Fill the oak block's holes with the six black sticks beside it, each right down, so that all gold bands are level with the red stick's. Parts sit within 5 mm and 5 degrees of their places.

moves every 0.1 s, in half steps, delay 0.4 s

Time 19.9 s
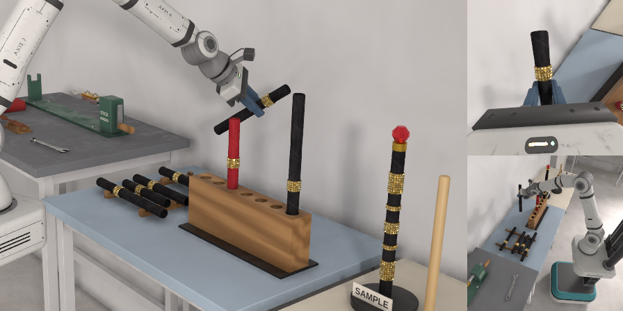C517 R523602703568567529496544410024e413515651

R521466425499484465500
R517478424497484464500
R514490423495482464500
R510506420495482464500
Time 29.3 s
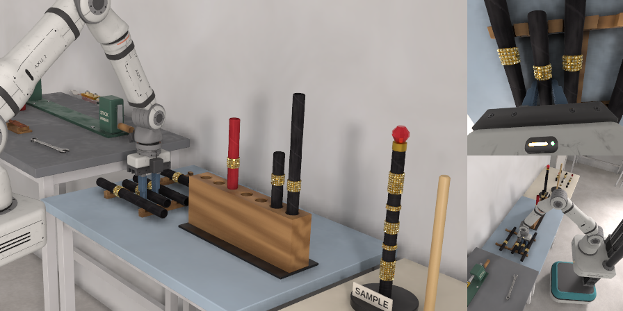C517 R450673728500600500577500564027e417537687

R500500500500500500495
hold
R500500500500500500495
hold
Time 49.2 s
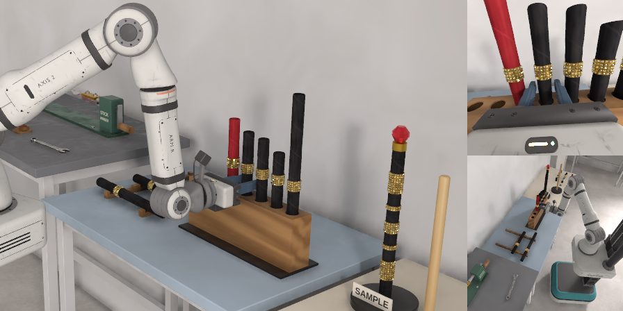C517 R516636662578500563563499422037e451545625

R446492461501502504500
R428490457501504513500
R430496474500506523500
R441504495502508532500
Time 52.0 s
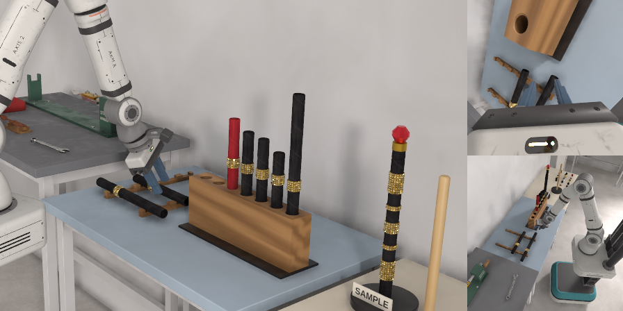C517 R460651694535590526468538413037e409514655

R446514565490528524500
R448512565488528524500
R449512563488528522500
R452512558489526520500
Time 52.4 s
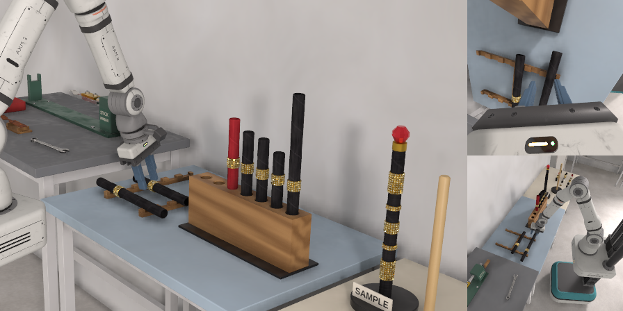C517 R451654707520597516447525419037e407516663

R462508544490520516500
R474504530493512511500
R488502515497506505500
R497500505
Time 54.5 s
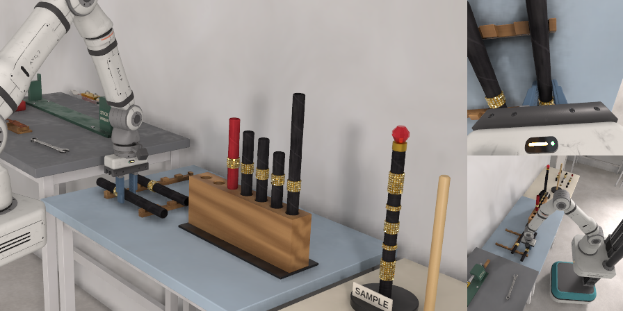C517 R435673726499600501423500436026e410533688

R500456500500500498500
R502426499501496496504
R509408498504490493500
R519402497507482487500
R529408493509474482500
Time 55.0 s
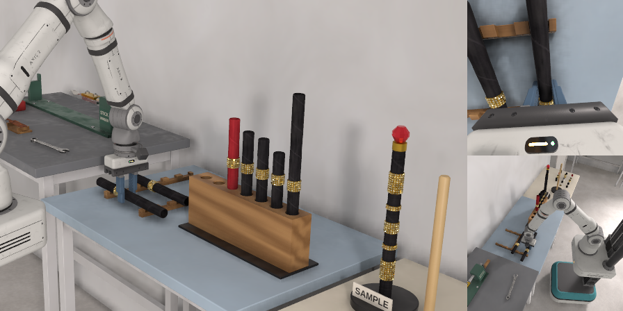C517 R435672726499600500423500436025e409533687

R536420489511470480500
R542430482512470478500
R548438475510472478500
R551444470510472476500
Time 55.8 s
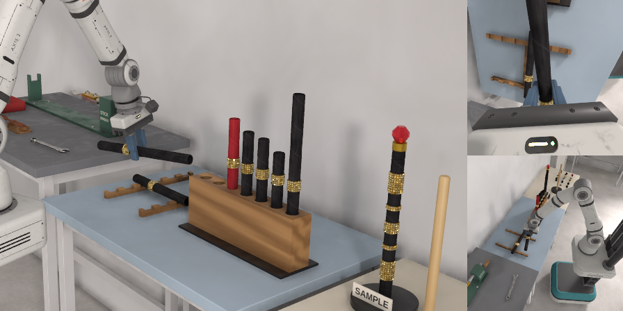C517 R445640722518597514446522419024e397513665

R553460462506476470500
R553460464506478469500
R551460463506478469500
R550460465504480468500
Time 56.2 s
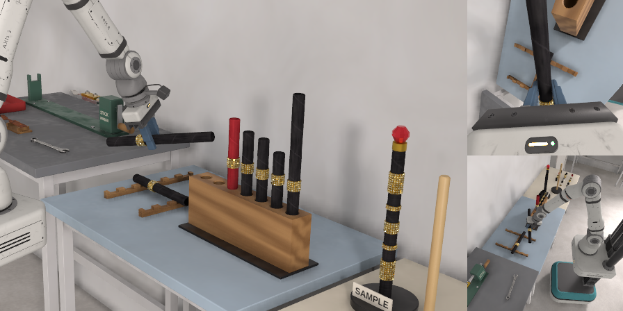C517 R457629715532591526468536412024e394508654

R548462465503482466500
R548464465501484465500
R546466464501484465500
R543466468501484465500
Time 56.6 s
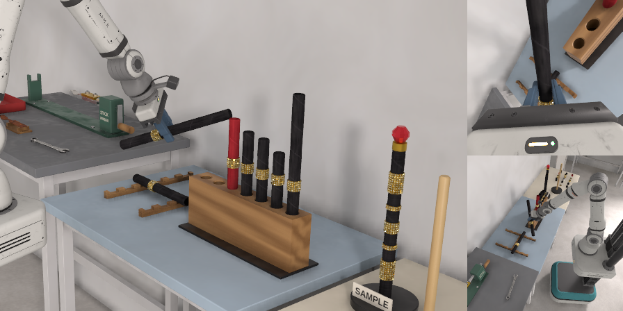C517 R468621707546581536492544411024e392505646

R539468471501486463500
R538468473501488463500
R536472472499488463500
R536472474499488463500
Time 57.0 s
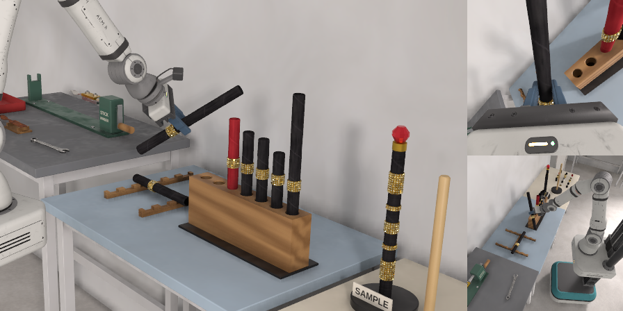C517 R477614700559568544515544412024e391504641

R533474475499488463500
R531476477499490463500
R529480476499490463500
R529482476499490463500
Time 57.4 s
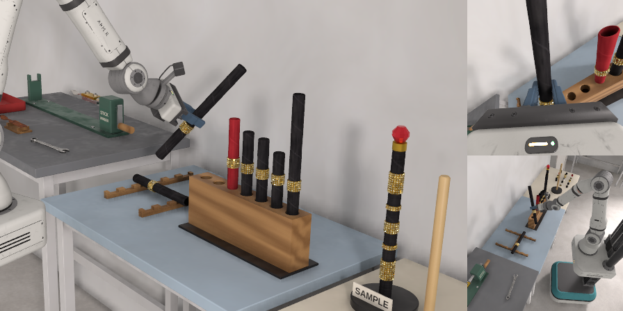C517 R486607694570550551535538414024e393505639

R529486476499492463500
R527490476497492462500
R524496479497492464500
R521500481498492467500
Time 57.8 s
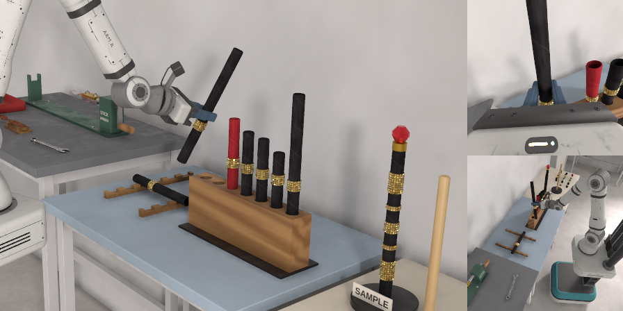C517 R492602689577531556550525417024e399507638

R517502484498494475500
R511502488501496482500
hold
R500500498
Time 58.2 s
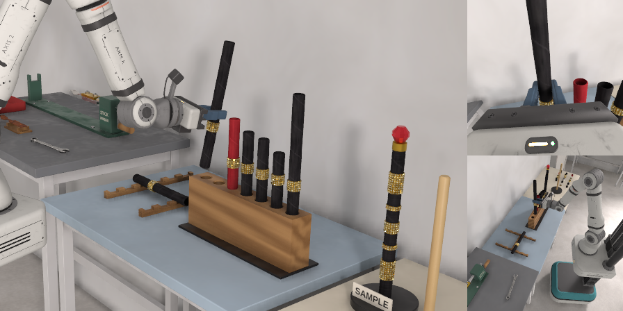C517 R498600684579511561560509421024e411511638

R500500500500500500500
hold
R500504500
R500516500
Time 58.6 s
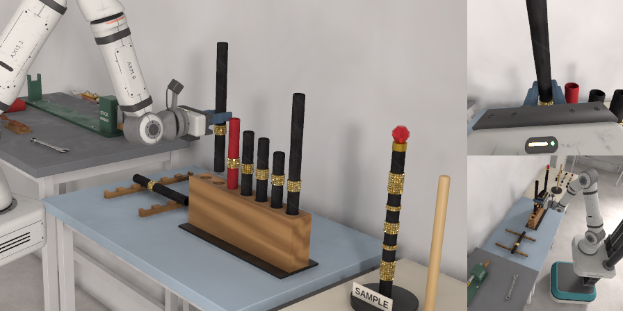C517 R500601682577500563563500423024e419515637

R500528500
R502528500
R500522500
R498516500
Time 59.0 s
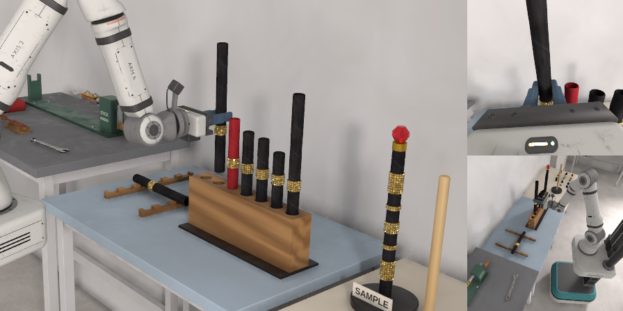C517 R500601682577500563563500423024e419516637

R500516500
R500516500
R500518500
R500534498
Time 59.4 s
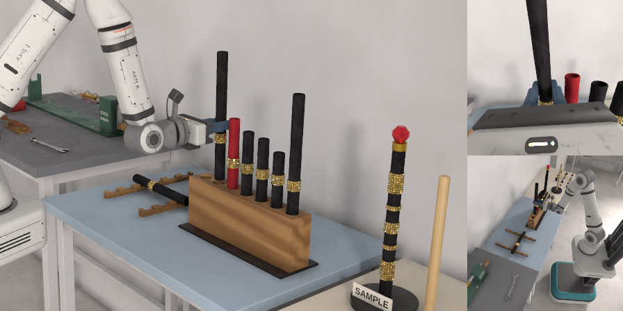C517 R501606682577500563563500423024e424519638

R500544498
R500538500
R500522500
R500512500
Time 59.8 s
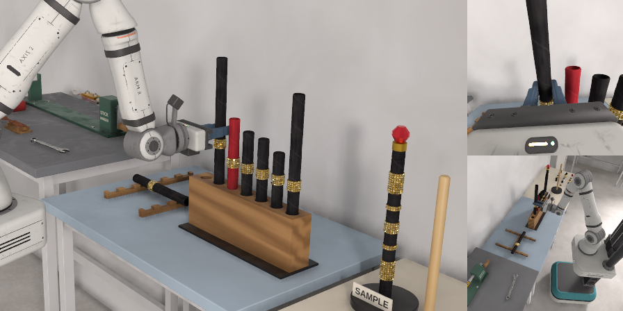C517 R500610682577500563563500423024e427521639

R500510500
R500506500
hold
hold
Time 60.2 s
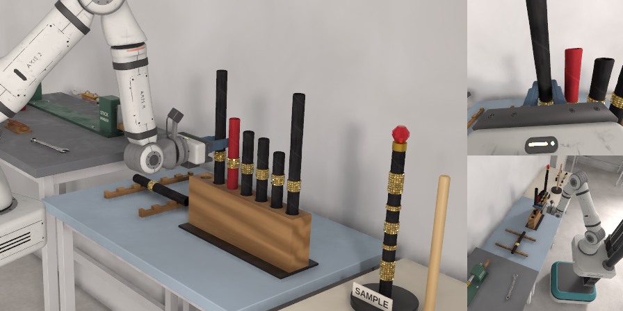C517 R500617682577500563563500423024e434527640

R500504500498500500513
hold
R500502500500500500500
hold
R489498493
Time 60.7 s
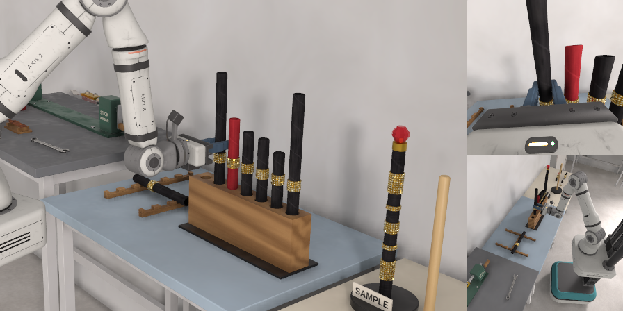C517 R501618682577500563563500423024e435528640

R476496481
R455494468496498501500
R433494462489496501500
R429502478481492501500
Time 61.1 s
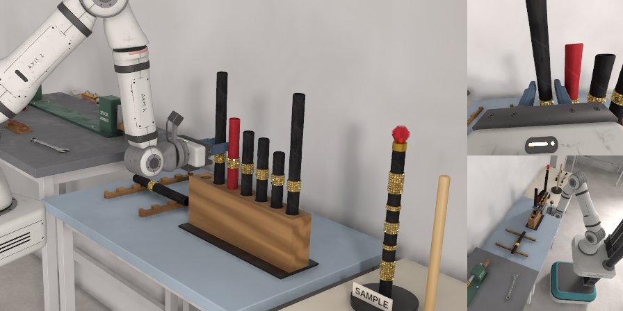C517 R501619682577500563563499423037e435528640

R445514506471488501500
R463526532465486501500
R470532544463486501500
R473532549462484503500
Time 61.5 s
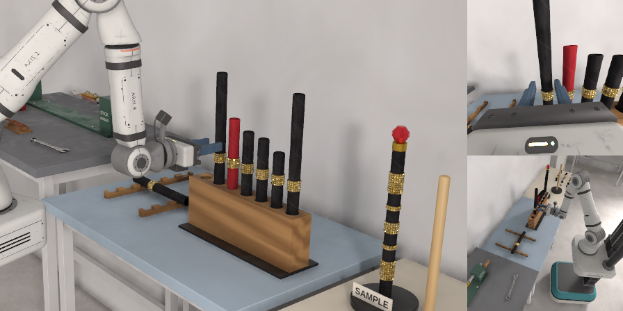C517 R490618675576504564565496424037e430523635

R477532550462484503500
R479532548462486503500
R479534548462486503500
R479532548462484503500
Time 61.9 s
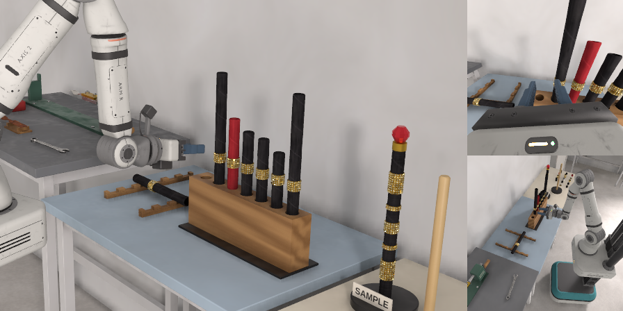C517 R482623680571519568571481432037e426520637

R477532548462484503500
R479532548462486503500
R479532550462484503500
R477532548464484503500
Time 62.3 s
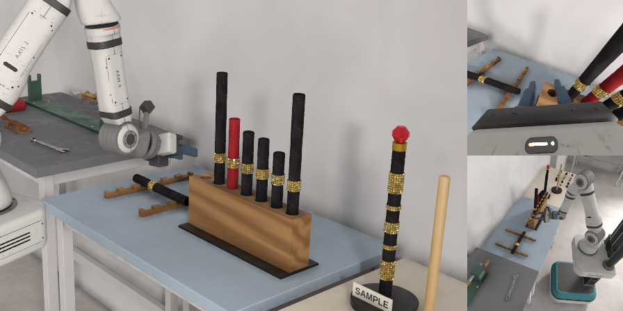C517 R478629691563538567578465447037e419517643

R478530546464484503500
R480530546464482503500
R480530546464482505500
R480528545464482505500
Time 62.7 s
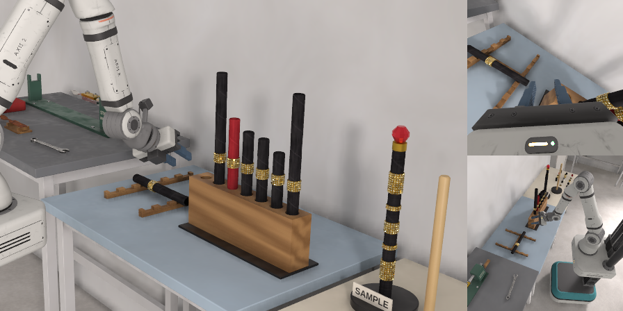C517 R473636701555557561583455467037e414515650

R480526545466482506500
R481526543467480508500
R481524541466480510500
R484524539466478510500
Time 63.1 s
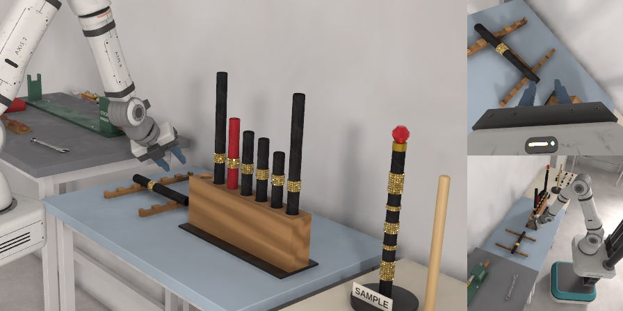C517 R469643711546573550587452490037e410516658

R483522541468476510500
R484522539470476513500
R484518537473476516500
R485518535475476518500
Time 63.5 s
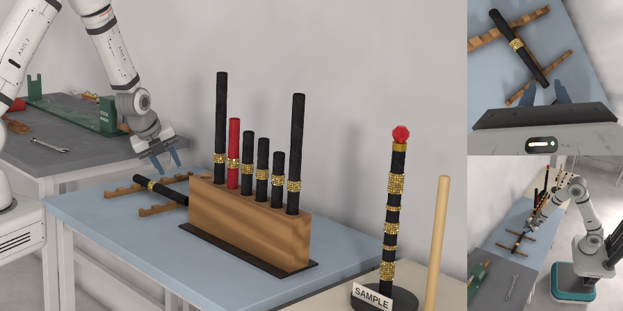C517 R465648720536586536589457514037e409518665

R487516534475474518500
R487516534477474519500
R488514530479476519500
R490512524481480516500
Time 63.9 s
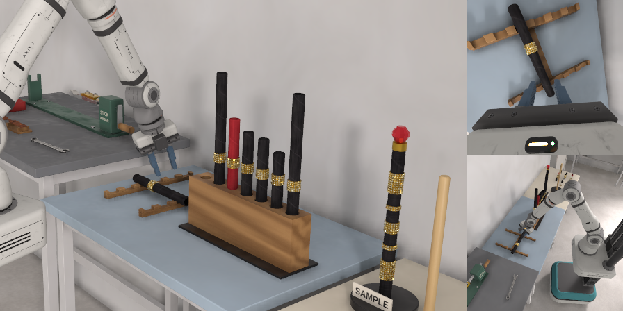C517 R461652728522595521588471538037e410523673

R493508519487484511500
R495504511492490508500
hold
hold
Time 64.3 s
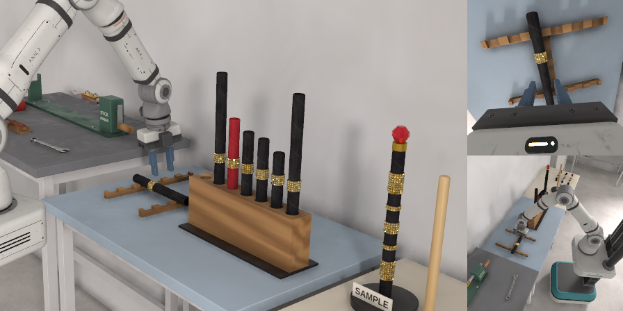C517 R458656735506600507582491557037e414530681

hold
R500522500
R502546500
R502560500
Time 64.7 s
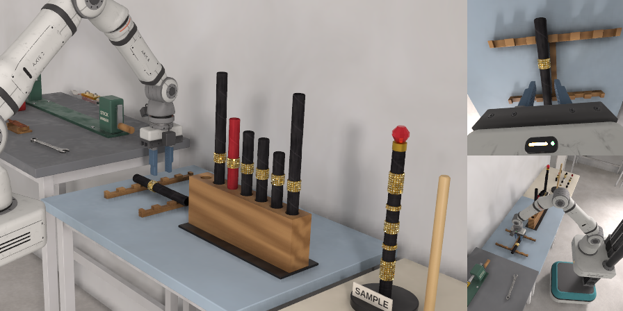C517 R457657738499600500577500564037e415534685

R500558500500500500494
R499546498
R500530500
R500516500500500498496
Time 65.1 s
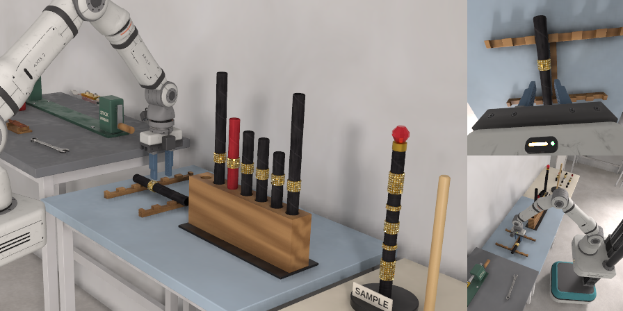C517 R457662738500600500577500564037e416537687

R500508500
R498504500500500500500
hold
hold
